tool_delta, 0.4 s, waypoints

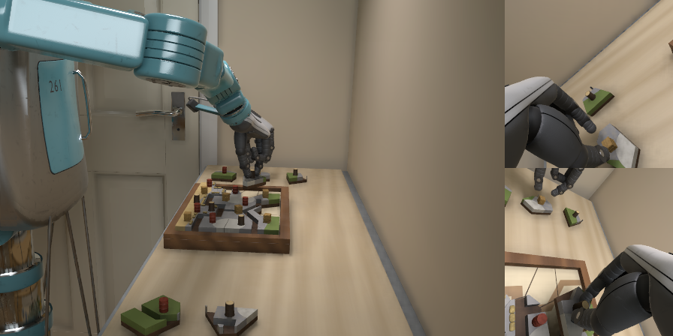R 5 277 1085, 1 100 -1, 74 0 67, 2, tips 15 35 124, 16 60 125, 6 44 70. L 23 307 1339, 0 100 0, -100 0 -5, 11, tips 15 -28 125, 15 -65 125, 6 -43 75. Base. Camera 377, 0 24 97, 100 -2 0

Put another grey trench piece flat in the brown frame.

R504503514500501497498t500503499i500497500m500500500 L501500500500500500501t500500500i500499500m500500500 B500500500
